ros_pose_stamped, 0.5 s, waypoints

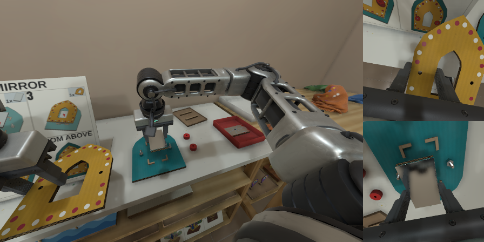R 445 -185 62, 25 -8 -96, 30 95 0, 55. L 384 83 114, 24 -8 -97, -31 -95 0, 46. Base. Head -37 32. Camera 112 -53 341, 68 -51 -53, -60 -80 0
right_pose: {position: {x: 0.4447, y: -0.1848, z: 0.0616}, orientation: {x: 0.151, y: 0.979, z: -0.022, w: 0.132}}
right_gripper: {position: 0.0547}
left_pose: {position: {x: 0.3836, y: 0.0827, z: 0.1139}, orientation: {x: 0.980, y: -0.155, z: 0.127, w: 0.020}}
left_gripper: {position: 0.0457}
base: {forward: 0.0000, left: 0.0000, turn_left: 0.000}
head: {pan: -0.637, tilt: 0.553}

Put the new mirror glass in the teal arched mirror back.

right_pose: {position: {x: 0.4385, y: -0.1730, z: 0.0366}, orientation: {x: 0.155, y: 0.979, z: -0.020, w: 0.129}}
right_gripper: {position: 0.0447}
left_pose: {position: {x: 0.3837, y: 0.0825, z: 0.1141}, orientation: {x: 0.980, y: -0.155, z: 0.127, w: 0.020}}
left_gripper: {position: 0.0357}
